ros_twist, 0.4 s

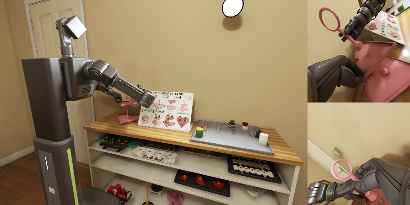R 523 -84 259, -29 96 -1, 96 29 -3, 7, tips 13 29 104, 20 49 106, 5 49 105, -8 36 47, -19 35 43. L 517 1 160, 17 -11 -98, -67 72 -19, 0, tips 12 -35 104, 20 -43 106, 5 -44 104, -8 -34 49, -18 -33 44. Base. Camera -618 -829 463, 90 39 -22, 39 -92 -2

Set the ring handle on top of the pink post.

right_twist: {linear: {x: -0.004, y: 0.007, z: -0.061}, angular: {x: 0.04, y: -0.08, z: -0.03}}
right_gripper: {position: 0.000}
right_thumb: {thumb_x: -0.003, thumb_y: 0.000, thumb_z: 0.001}
right_index: {index_x: 0.000, index_y: 0.000, index_z: 0.000}
right_middle: {middle_x: 0.000, middle_y: 0.000, middle_z: 0.000}
right_ring: {ring_x: 0.000, ring_y: 0.000, ring_z: 0.000}
right_little: {little_x: 0.000, little_y: 0.000, little_z: 0.000}
left_twist: {linear: {x: -0.002, y: -0.002, z: 0.002}, angular: {x: 0.09, y: -0.04, z: 0.03}}
left_gripper: {position: 0.000}
left_thumb: {thumb_x: 0.000, thumb_y: 0.000, thumb_z: 0.000}
left_index: {index_x: 0.000, index_y: 0.000, index_z: 0.000}
left_middle: {middle_x: 0.000, middle_y: 0.000, middle_z: 0.000}
left_ring: {ring_x: 0.001, ring_y: -0.002, ring_z: -0.002}
left_little: {little_x: -0.001, little_y: -0.002, little_z: -0.002}
cmd_vel: {linear: {x: 0.000, y: 0.000}, angular: {z: 0.000}}
